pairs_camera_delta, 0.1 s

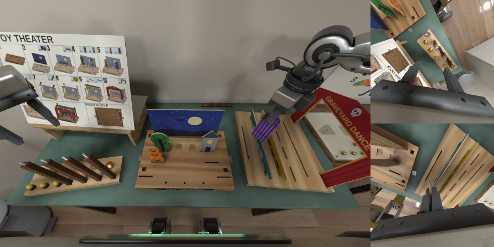R 269 -14 422, 0 62 78, 79 -48 38, 3. L -330 13 300, 0 62 79, -71 56 -44, 60. Base. Head 0 52. Camera 530, 0 -61 -79

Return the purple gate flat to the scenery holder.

R: position x=+48 y=-13 z=+15 rotation rx=+0.0 ry=+9.3 rz=+11.1 grip=-3 | L: position x=+0 y=+0 z=+0 | base forward=+0 left=+0 turn_left=+0.0 | head pan=+0.0 tilt=-0.1
